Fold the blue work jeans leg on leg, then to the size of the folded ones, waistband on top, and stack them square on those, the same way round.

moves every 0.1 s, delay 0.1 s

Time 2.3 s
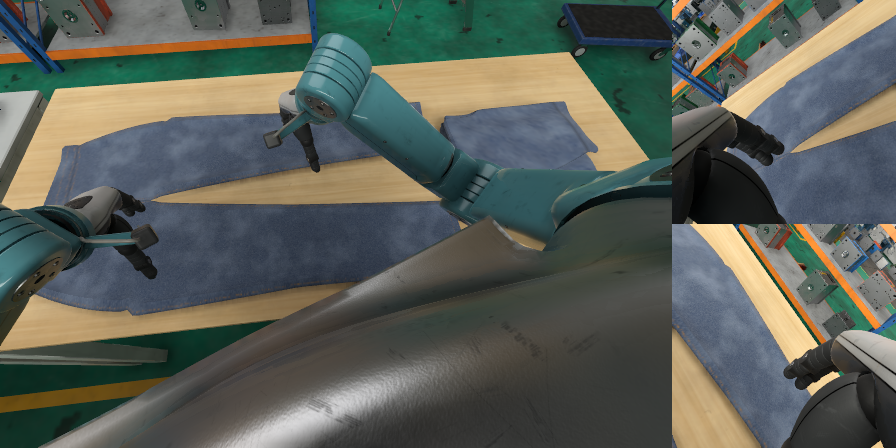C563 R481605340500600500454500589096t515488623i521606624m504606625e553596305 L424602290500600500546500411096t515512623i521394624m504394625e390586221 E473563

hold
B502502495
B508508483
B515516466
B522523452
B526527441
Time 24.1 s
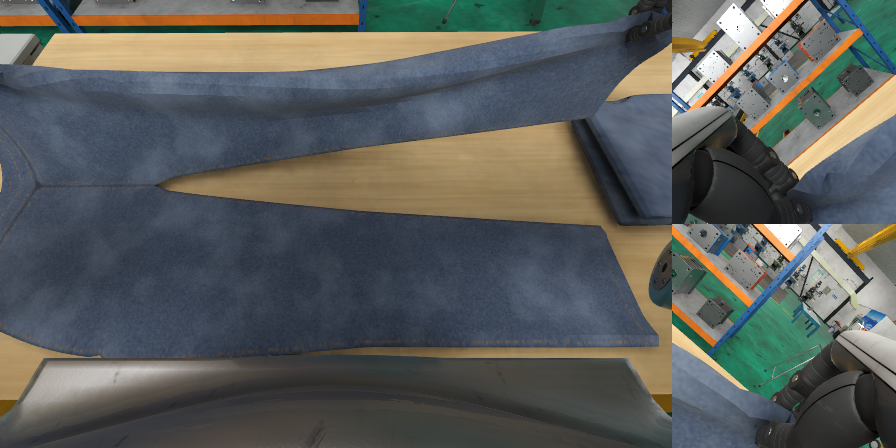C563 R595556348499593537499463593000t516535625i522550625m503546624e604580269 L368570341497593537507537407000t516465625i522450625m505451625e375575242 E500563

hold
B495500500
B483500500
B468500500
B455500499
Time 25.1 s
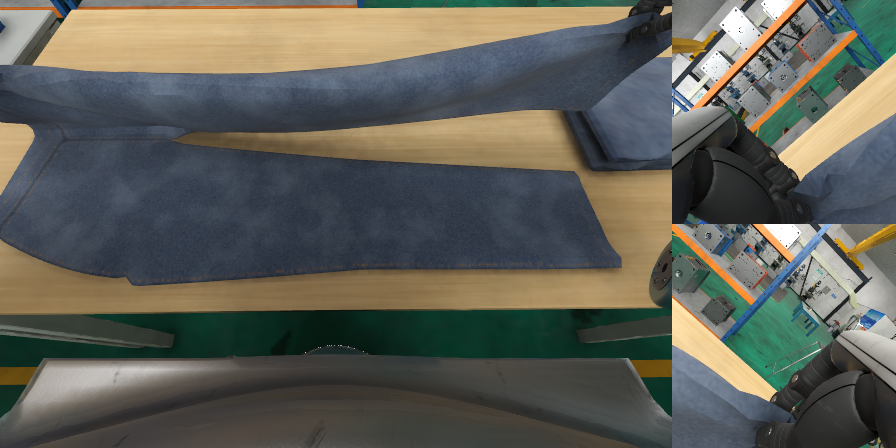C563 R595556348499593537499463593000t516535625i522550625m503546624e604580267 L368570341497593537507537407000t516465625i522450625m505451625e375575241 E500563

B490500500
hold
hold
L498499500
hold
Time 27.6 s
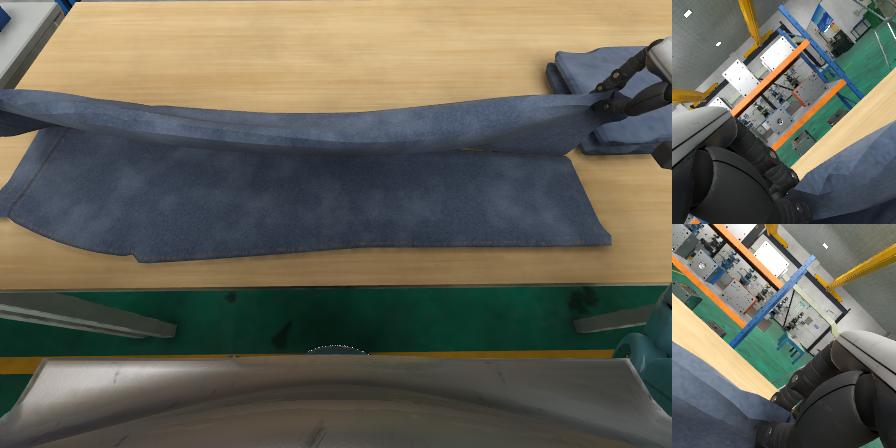C563 R595577334496584554495446584000t516535625i522550626m503546624e594602237 L368575332507584553490554416000t516465625i522450626m505451625e382587231 E500563

R501515475506499500500e479512463 L498514483506505499500
R502511479505500500500 L498512485505504499500
R502507485504500500500 L498509490504503499500
R501504492 L499505495
hold
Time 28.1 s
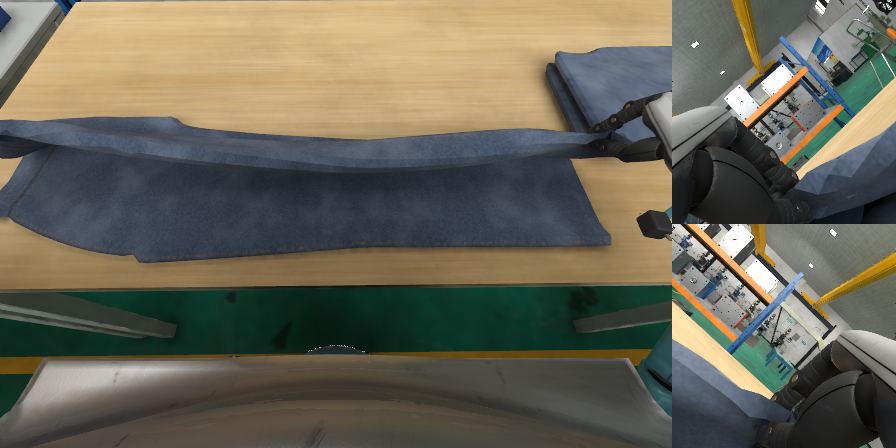C563 R595582324495579561494439579000t516536625i522550626m503546624e586606223 L368581325513579560485561422000t516465625i522450626m505451625e388592226 E500563

hold
hold
hold
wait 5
R502500500 L499500499
R502503495501500500500 L499502496501500500500
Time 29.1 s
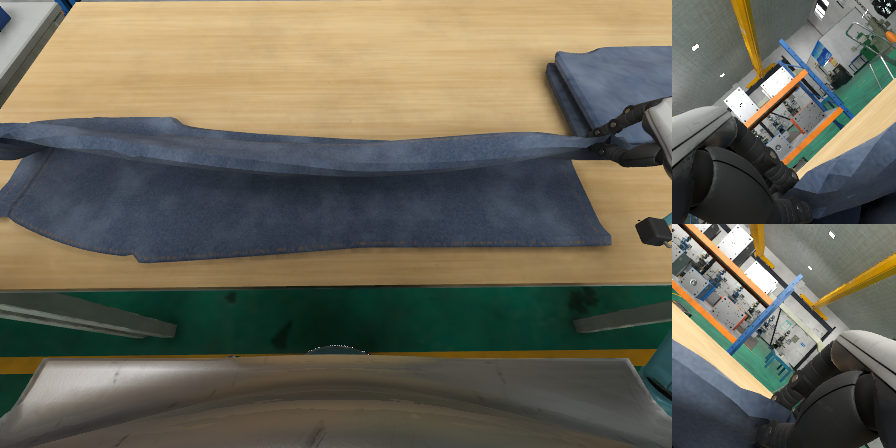C563 R595583323495579561494439579000t516536625i522550626m503546624e586606222 L368581325513579560485561422000t516465625i522450626m505451625e388592226 E500563

R501506490 L499506493502501500500
R500510484503500501500 L499511488503503500500
R501514480504499501500 L499516485503503499500
R501517479504499500500 L500518485504503499500
R500518480504500500500e488493464 L501520486504504499500
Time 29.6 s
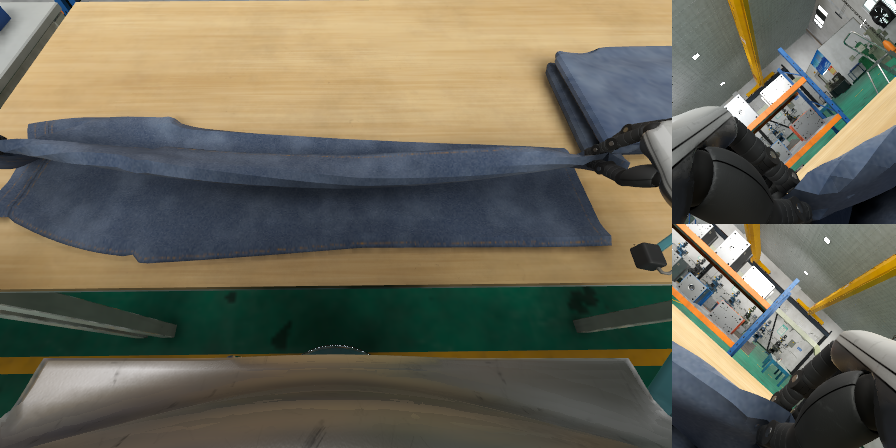C563 R595588316494576564493435576000t516536625i522550626m503546624e580605209 L368586320516576562482564426000t516465625i522450626m505451625e393596222 E500563

R500519482504500500500e495488461 L500521487503504499500
R500519483503499500500e501483462 L501521487503503499500
R499521484503499501500e503482466 L502521489503503499500
R498522486503499501500e500485473 L502521490502503499500
R498518490502499500500e500489481 L502518493501502499500
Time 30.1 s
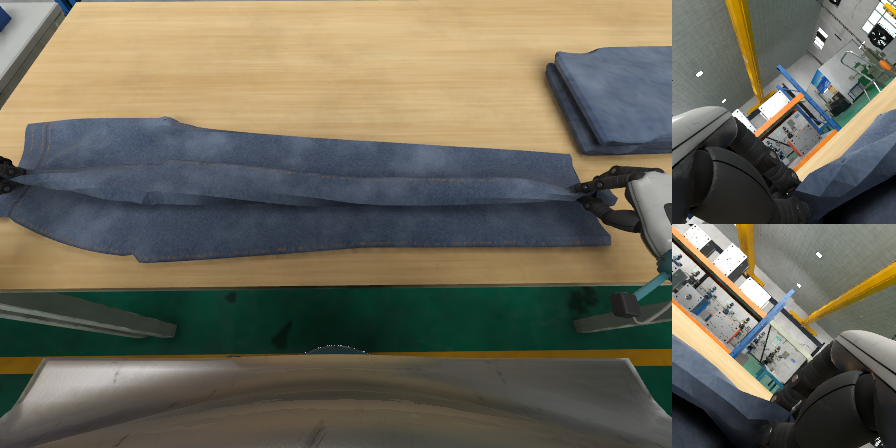C563 R594598307493572569493431572000t516536624i522550626m503546624e579598191 L369597313521572566479569431000t516465625i522450626m505451625e399600219 E500563

R498513493501499500500e502491488 L501513496501502499500
R499507496e503494493 L501507498
R500503499
hold
hold
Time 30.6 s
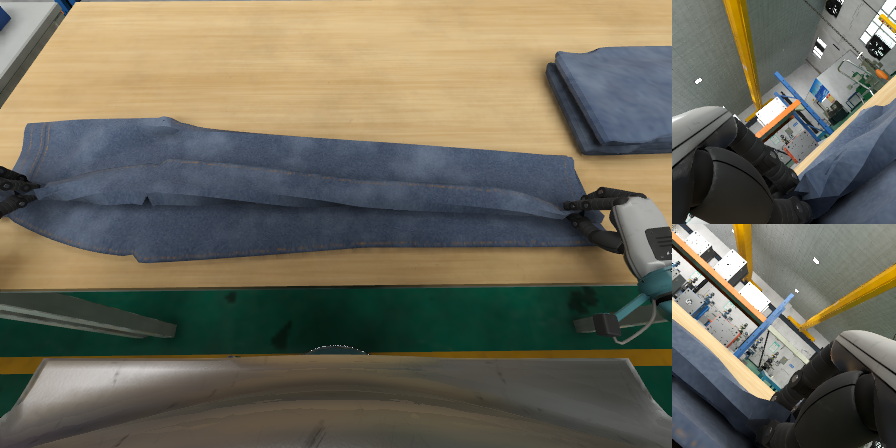C563 R594603305492571570492430571000t516536624i522550626m503546624e580595187 L370602312523571566478570432000t516465625i522450626m505451625e401601218 E500563

R499498499t502530487i497479489 L501499499
R498497499t501520492i498489494m501501498 L502498499t501480492i498511495m499501497
R499497499t499499498i500508500m501516502 L501497499t500500498i500492500m499485501
R499497499t499485500i500517500m500521502 L500497499t499514500i500480501m499481501
R500497498t499480501i500519500m501522501 L500497499t499519500i500477499m500478500
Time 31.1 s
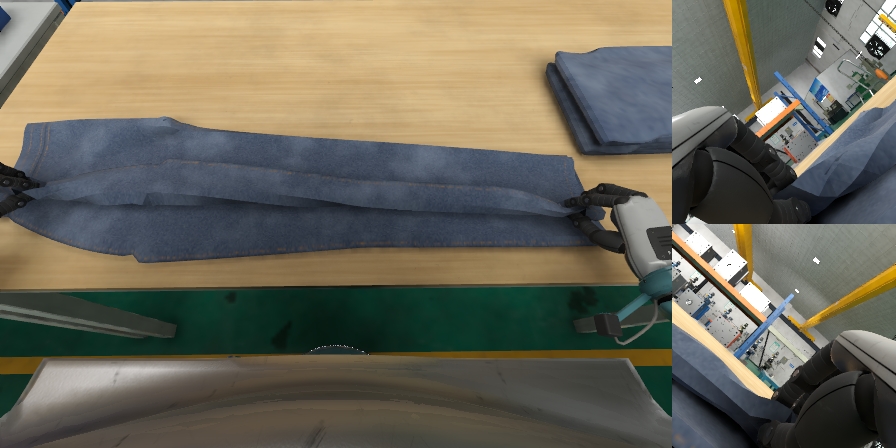C563 R593601304492571570492430571010t516534623i521558626m503560625e580595187 L370601311523571566478570432011t516466624i521442626m504439626e401601218 E500563

R500497498i500518500 L500497499i500482499m500487499
R500497499t500493500i500509499m501508499 L500497499t500507500i500492499
R500497499t500499500i500503500 L500497498t500501500i500498500
R500497499m500501500 L500496498
R500497498 L500496498
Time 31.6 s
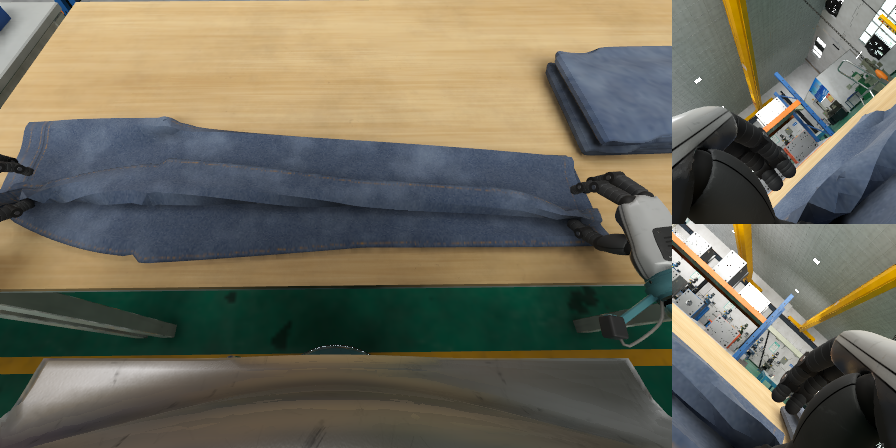C563 R593600304492571570492430571041t515519624i521574626m504574625e580594186 L370599311523571566478570432041t515481624i521425625m504426625e400600217 E500563

R500498495 L500497495
R500497491 L500498491
R500496486e502487484 L501497486
R501495482e505480479 L501495482
R501494480e501480479 L500493479
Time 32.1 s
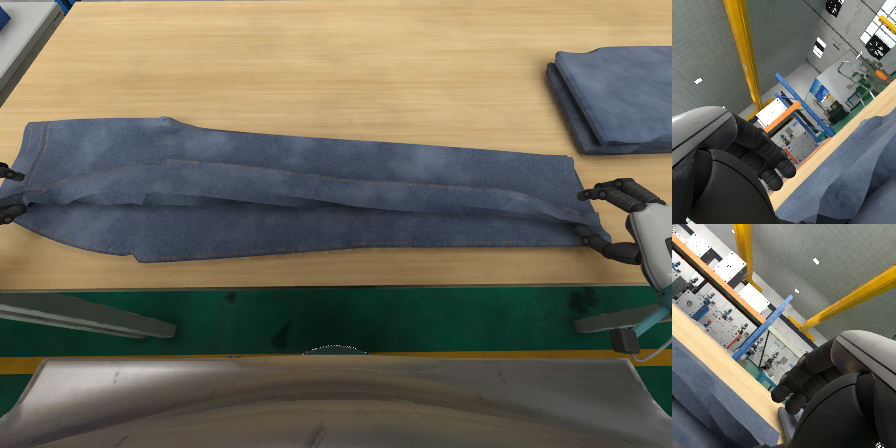C563 R593598298492571570492430571040t515519625i521574626m504574625e580589180 L370597305523571566478570432040t515481624i521425625m504426625e402600213 E500563

R500491480e499480480 L500491478
R500489483e501479481 L500489479500500500500
R500487486e500482485 L501486482
R500487489e498488490 L501484485
R500487492e498492493 L500484488
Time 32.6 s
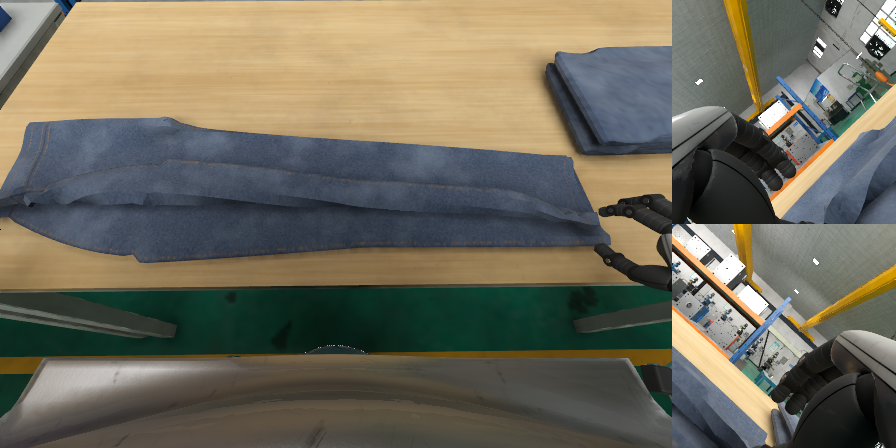C563 R593592289492571570492430571040t515519625i521574626m504574625e580579171 L371591294523571566478570432040t515481624i521425625m504426625e403599206 E500563

R500490495e500494496 L500486492
R501493498e501497498 L500490496
R501497499e500499499 L500495498
hold
L500500500
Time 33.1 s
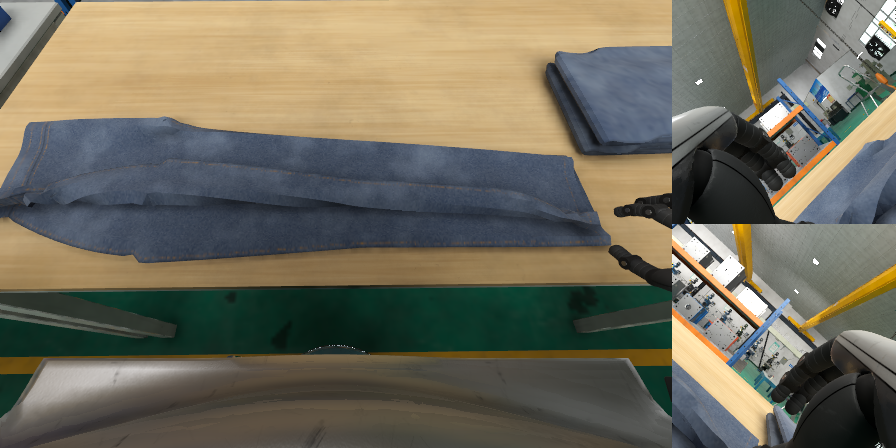C563 R594589287492571570492430571040t515519625i521574626m504574625e580578170 L371586292523571566478570432040t515481624i521425625m504426625e402598205 E500563

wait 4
L499500501
hold
hold
hold
R500497500e493507503 L500498500
R500493500501500500500e482517510 L500493500e501495500
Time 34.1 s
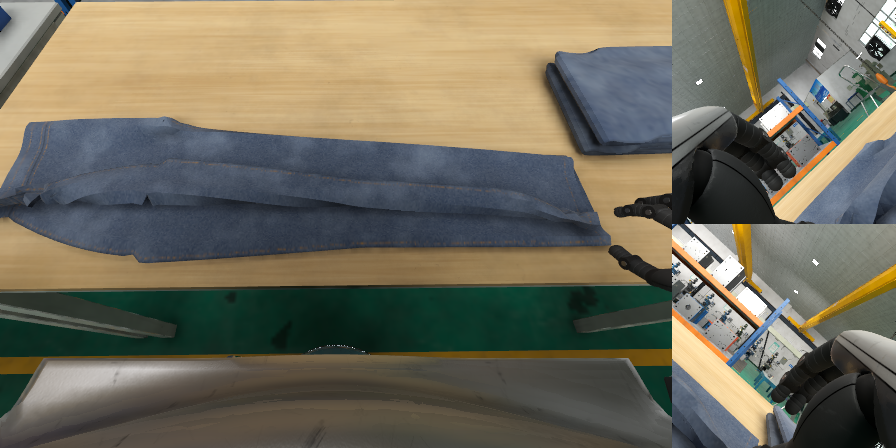C563 R594589287492571570492430571040t515519625i521574626m504574625e579579170 L370586292523571566478570432040t515481624i521425625m504426625e401598205 E500563

R499487500e483512510 L500487499501500500500e501489500
R499480499e493497505 L500481499e500484499
R500475499e504486500 L500475499e498480499
R500474500e508482498 L500474500e497479500
R500476500e508481498 L500476500e498479499
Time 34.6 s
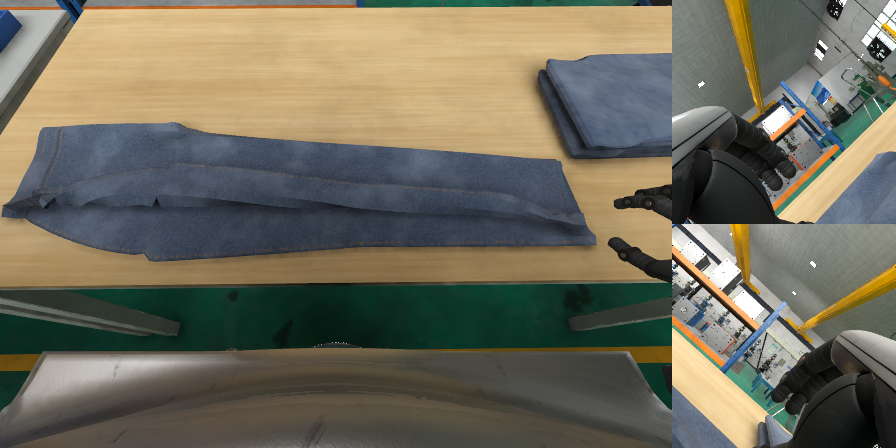C563 R594587291492570571492429570040t515519625i521574626m504574625e576585176 L370584296523570567478571433040t515481624i521425625m504426625e400597209 E500563

R499478500e506481498 L500478500e499480499
R500479500e505482498 L500479500e499480499
R500480500e505482498 L500480500e499480499
R500481500e505482498 L500481500e500481499
R500481500e505482498 L500481500e500481499
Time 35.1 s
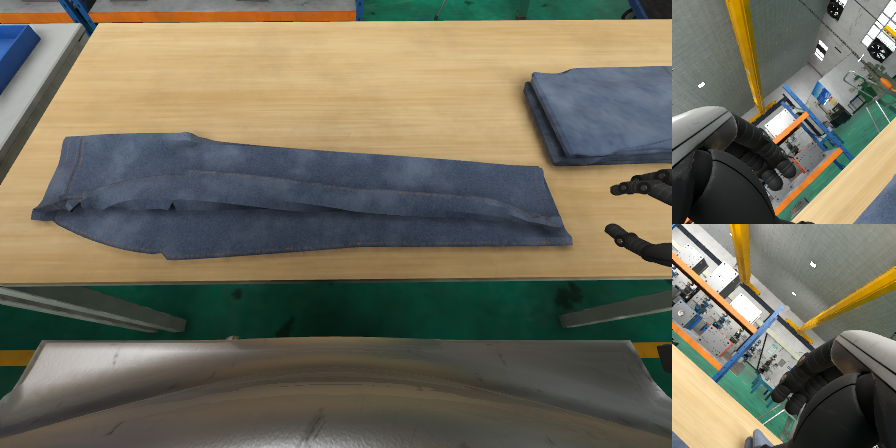C563 R593587295492570571492429570040t515519625i521574626m504574625e579587180 L370584300523571567478571433040t515481624i521425625m504426625e400598213 E500563

R500481500e505481499 L500481500e500480499
R500479500e506480498 L500479500e499479498
R500480500e507479498 L500480500e499479498
R500481500e507479498 L500481501e499480499
R500482500e507479498 L500482501e500480499
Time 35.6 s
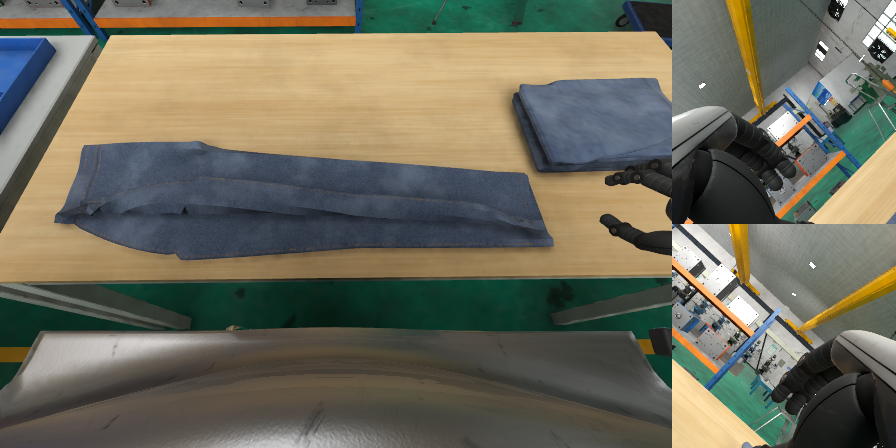C563 R593587299492570571492429570040t515519625i521574626m504574625e583587182 L370585304523571567478571433040t515481624i521425625m504426625e399598216 E500563

R500485501e506478497 L500485500e501481499
R500492501499500500500e506482497 L500492500499500500500e502486499
Re505490498
hold
hold
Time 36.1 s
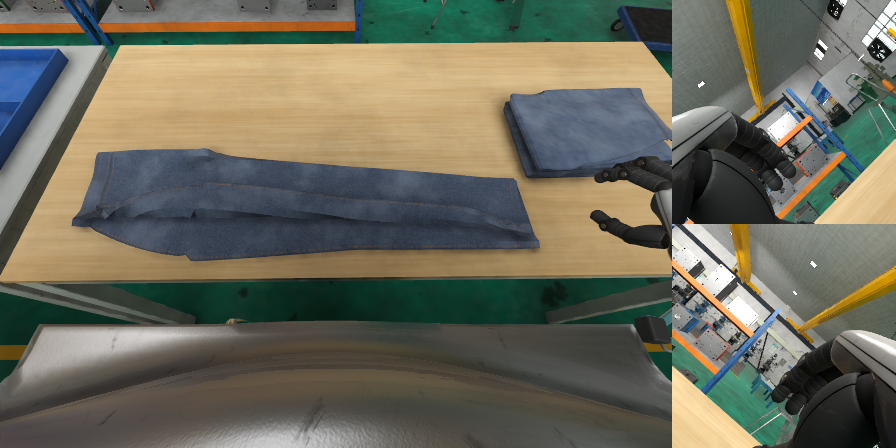C563 R593590302492571570492430571040t515519625i521574626m504574625e585587183 L370587306523571566478570432040t515481624i521425625m504426625e400600218 E500563

hold
hold
R498501506499500500500t500496500i500505500m500505501 L503501504499499501500t500505500i500495500m500494500
R496503513497500500500t500490500i500510500m500510501 L505504510497499501500t500511500i500489500m500489500
R493506520495500499500t500485500i500515500m500515500 L508506516495498502500t500515500i500485500m500485500
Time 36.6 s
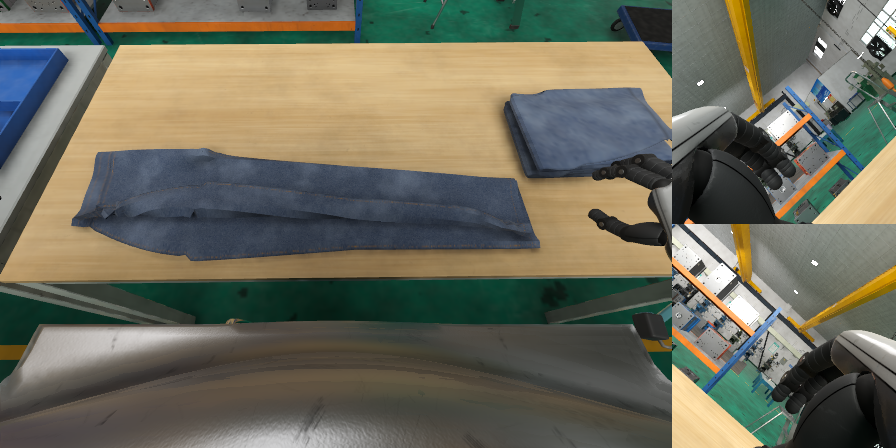C563 R592590304492572569492431572049t515515625i521579626m504579626e586589186 L371588308522573565478569431050t515485624i521420625m504420625e400600218 E500563

R491507525494501499500t500483500i500517500m500517500 L511508521493498502500t500517500i500483500m500483500
R488509532492501499500t500482500i500517500m500517500 L514510526492497502500t500516500i500484500m500482500
R485511537491500499500t500484498i500513499m500517499 L516512529491497503500t501514499i500485499m500484500
R482512539489500499500t500489498i500508498m500511499e499524556 L518514530489496504500t500511499
R480513537489501499500i500505498e495520557 L520514530488496504500i500496499
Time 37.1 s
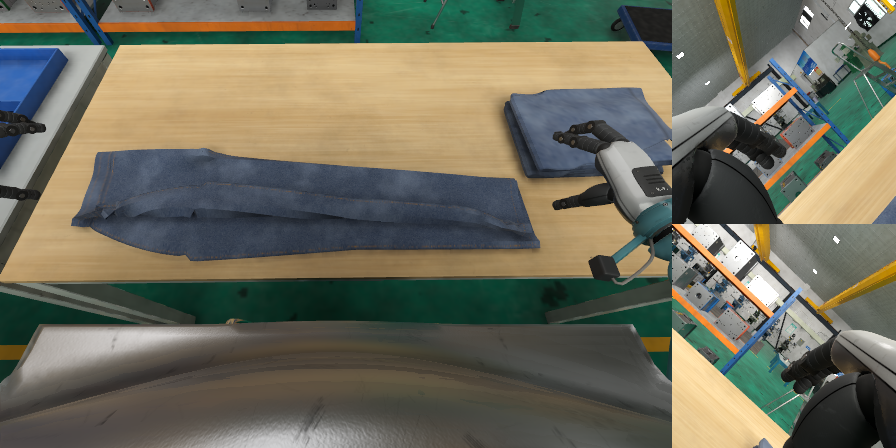C563 R585596321494582556491443582096t515490623i521601626m504605625e587602210 L379594322515583553479555419096t515509624i521395624m504395625e397599223 E500563

R478513532489501499500i500505498 L520515528488496503500
R477513526488501499500 L521514524488496503500
R476512518488501499500 L522514518488496503500
R475512511488500499500 L522514512488496503500
R473513506488500499500 L522514509488496503500
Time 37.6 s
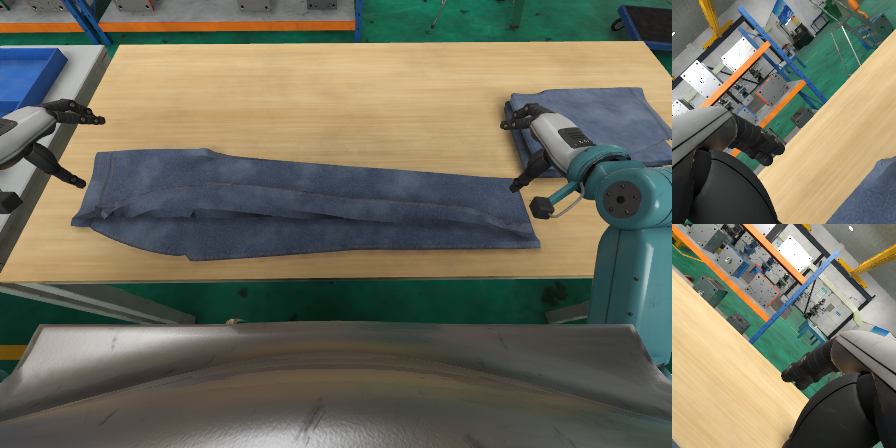C563 R573604333497593537492463592096t515488623i521601626m504606625e583607233 L390603332507594533483534407096t515512623i521395624m504394625e394597232 E500563

R472513503487501499500 L522514507488496502500
R471513501486501499500 L522514506487496501500
R470512501486501500500 L523514505487497501500
R468512501486501500500 L523513505487497501500e507501523
R467512501486501499500e491496527 L523513505486496501500
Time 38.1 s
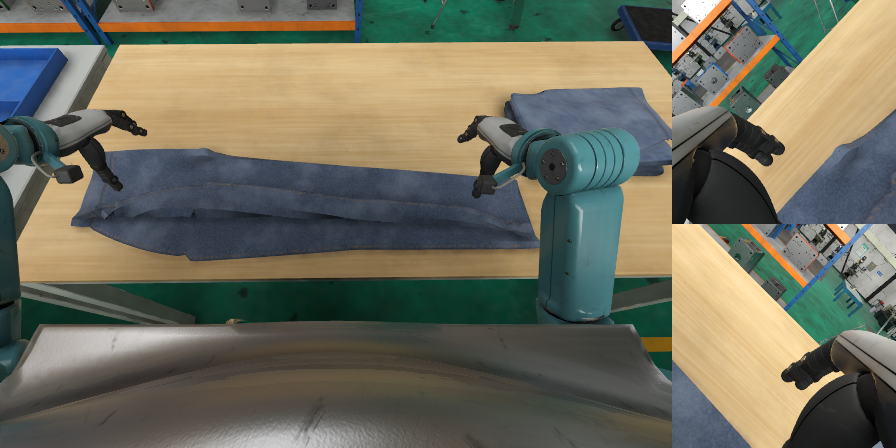C563 R557611333499599513494487599096t515487623i521601626m504606625e575608246 L402610335502599510489510401096t515512623i521395624m504394625e395597243 E500563

R466513500486501499500e495494527 L523514505486496501500
R465513499486501500500e496493527 L524514505487496501500
R463512498486501500500e496491529 L524513504487496501500
R462512497486501500500e496489529 L524512504487496501500
R463512496486501500500e494489527 L523512504488497501500
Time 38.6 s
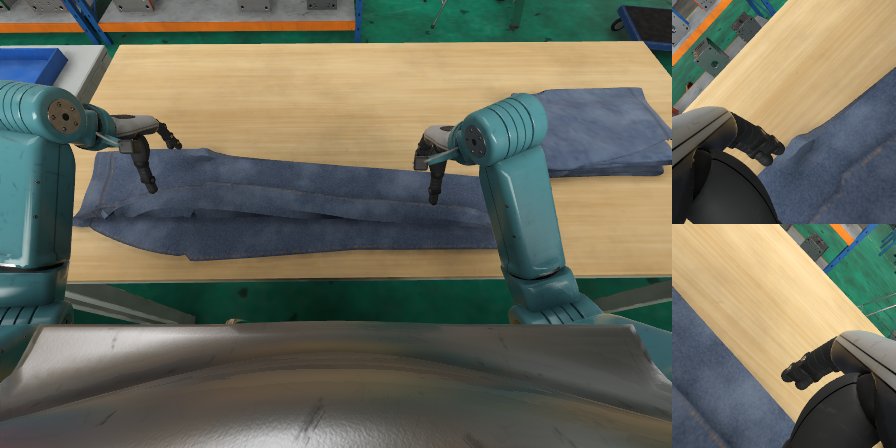C563 R537618331500599486496514599096t515487623i521601626m504606625e572604261 L414618336501599485497485401096t515512623i521395624m504394625e401597256 E500563

R465511495487501500500e492489525 L521511503489497501500
R469508496490501500500e492490521 L518509502490497501500
R474507496492501500500e492492517 L515508502492498501500
R481506496494501500500e493494512 L512506501494499501500
R486504497495500500500e495496508 L509504501496499500500
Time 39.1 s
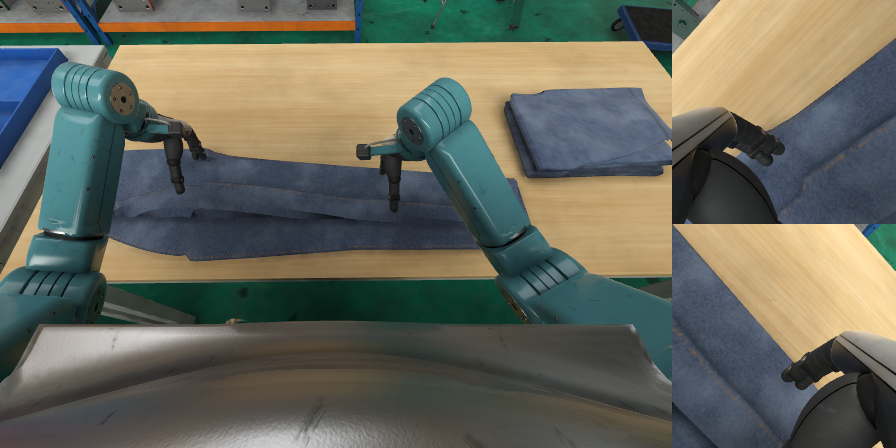C563 R522623328501595468498532595096t515487623i521601626m504606625e568599272 L424623337500595468502468405096t515512623i521395624m504394625e408596265 E500563

L504502501498499500500
L501500500
R500500500
hold
hold
hold
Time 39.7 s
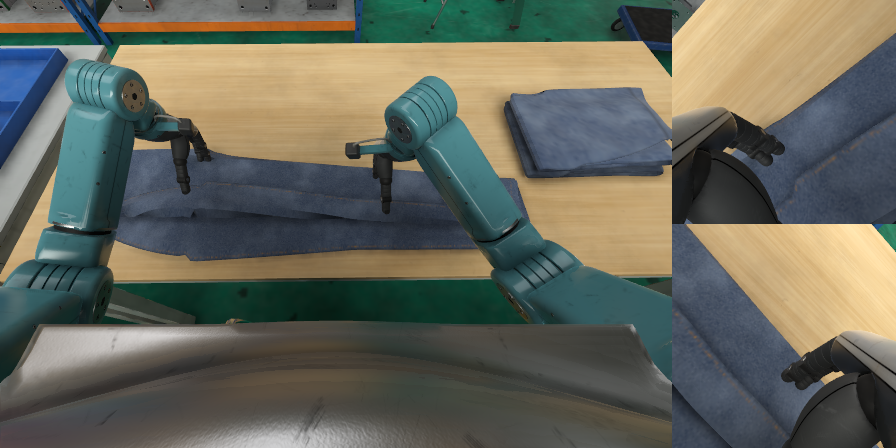C563 R520623327501594466498534594096t515487623i521601626m504606625e567598273 L425623337500594466502466406096t515512623i521395624m504394625e409596266 E500563

R500500501
hold
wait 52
R500504499 L501505500
R500508498e507500499 L503509501
R500512498e511498500 L505512501
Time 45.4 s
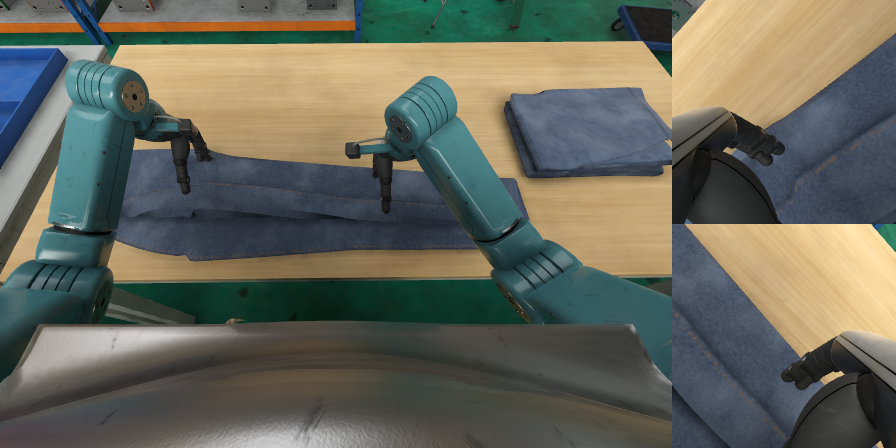C563 R520624327501594466498534594096t515487623i521601626m504606625e568599273 L425624337500594466502466406096t515512623i521395624m504394625e409597266 E500563

R500514498e509500498 L505514501
R500515497 L505515501
R500515496 L505514501
R501512497 L504512501
R501510498 L504510501
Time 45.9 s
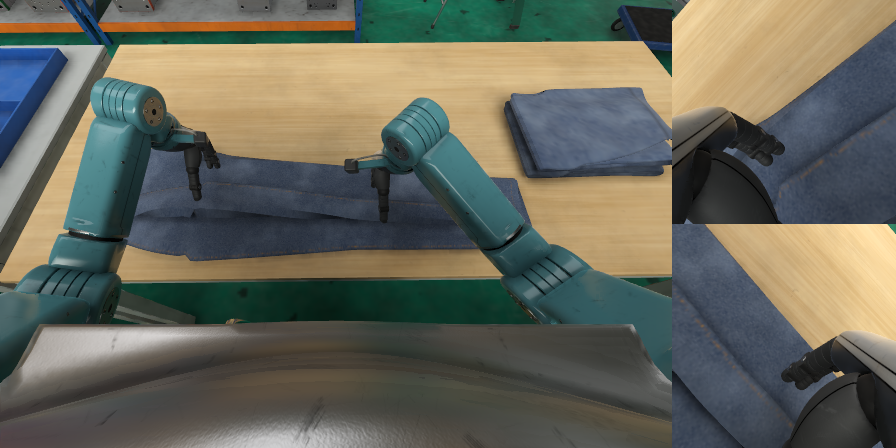C563 R520631326501594466498534594096t515487623i521601626m504606625e571599270 L428631338500594466502466406096t515512623i521395624m504394625e411598264 E500563

R500506499 L502506500
hold
hold
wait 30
L500501500
R500504500 L500504500
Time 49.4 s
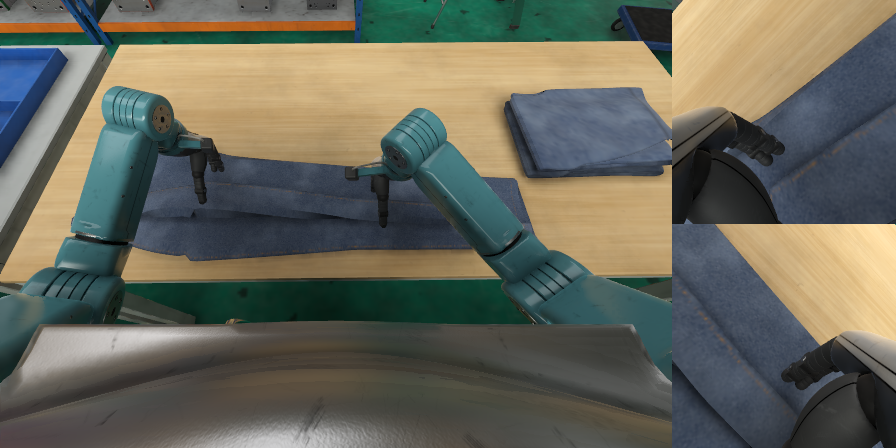C563 R520633325501594466498534594096t515487623i521601626m504606625e571600270 L428633338500594466502466406096t515512623i521395624m504394625e412599264 E500563

R500509500 L500508499
R500512498 L500511498
R500513497 L500511496
R500509494 L501508492
R500504491 L500504489
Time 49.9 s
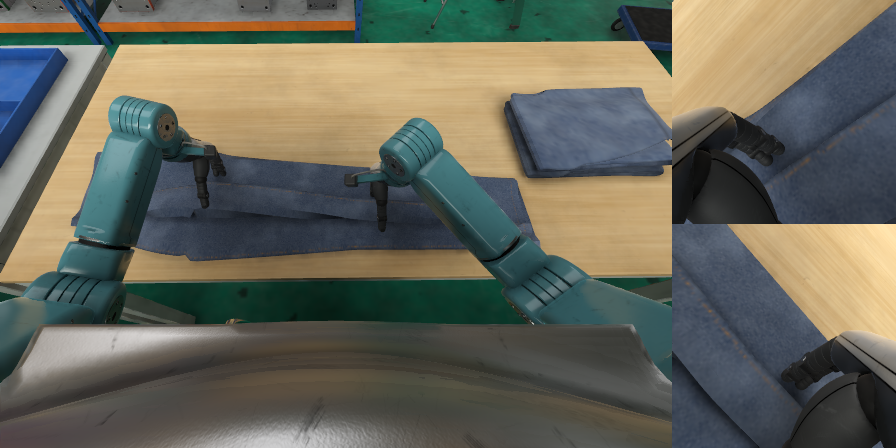C563 R520639324501594466498534594096t515487623i521601626m504606625e571601267 L428638336500594466502466406096t515512623i521395624m504394625e412600261 E500563

R500501487 L500501485
R500501485 L500500482
R500500485 L500500481
R500499487 L500500482
R501500488 L500500483
